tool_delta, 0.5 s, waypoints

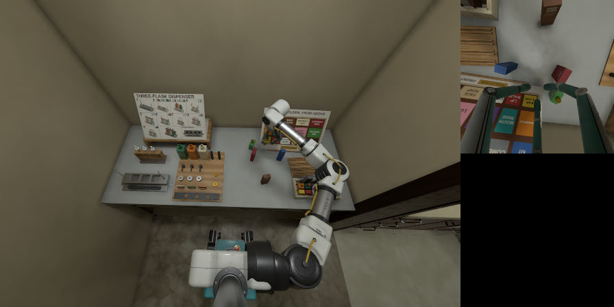R 235 923 616, 0 100 2, -91 -1 42, 34, tips 0 -23 200, 20 12 199, -20 12 200. Base. Camera 1100, 0 87 50, 100 0 0

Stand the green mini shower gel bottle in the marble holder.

R478605567501502474499t500500500i500500500m500500500 B500501500
